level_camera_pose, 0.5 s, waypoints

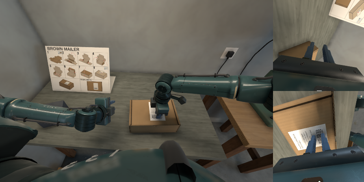R 108 494 316, 0 100 0, 2 0 -100, 18. L -121 462 345, 20 64 74, 0 -76 65, 29. Base. Head 15 46. Camera 588, 0 72 70, 100 0 0
R527624329500600500502500400018 L470615336520564574500424565029 B500500500 E500500

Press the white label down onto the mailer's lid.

R527625329500600500502500400018 L463615341520564574500424565029
